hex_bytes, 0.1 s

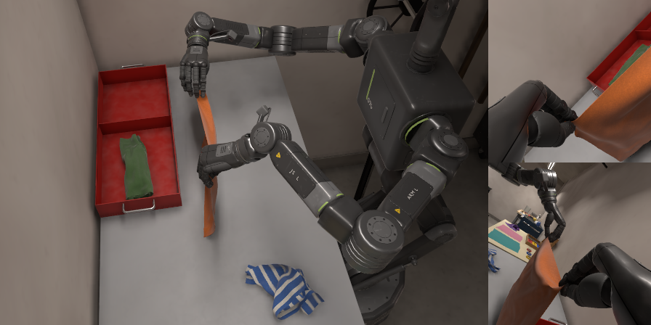R -123 941 995, -1 74 -67, -1 -67 -74, 0, tips 15 45 125, 22 51 126, 5 49 126, -13 47 122, -28 49 109. L -77 939 701, -19 98 2, 98 19 -10, 0, tips 12 -49 122, 22 -51 126, 4 -52 128, -13 -47 122, -27 -48 109. Base. Camera 1234, 0 79 62, 100 0 0

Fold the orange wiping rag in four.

8647BC82D800800800FFF80080080080080080080080080080080080080080080081A86E83E7DA7F6803FFF800800800800800800800800800800800800800800800800800800
